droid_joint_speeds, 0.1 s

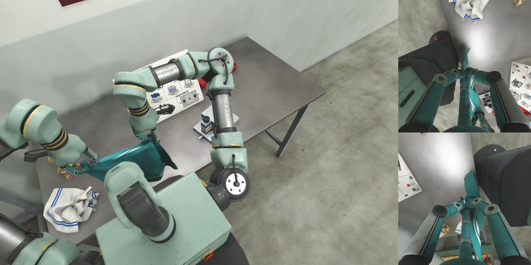R joints 119 29 -78 119 -98 122 98, 334 -96 311, 0 0 -100, -71 70 0, 2, tips 0 -6 147, 10 5 147, -6 8 146. L joints 116 32 -69 118 -105 137 59, 332 128 336, 0 0 -100, 96 26 0, 0, tips 0 9 146, 2 -5 146, -7 -5 146. Torso joints 351. Base. Camera -112 -46 913, 50 -27 -82, -54 -84 -5

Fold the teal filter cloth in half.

[-0.05, -0.08, 0.14, 0.19, 0.09, -0.06, 0.32, 0.68, 0.000, 0.000, 0.000, 0.000, 0.000, 0.000, 0.000, 0.000, 0.000, -0.02, 0.03, 0.16, 0.19, 0.14, 0.00, 0.21, 0.70, 0.000, 0.000, 0.000, 0.000, 0.000, 0.000, 0.000, 0.000, 0.000, 0.000, 0.000, 0.000, 0.00]
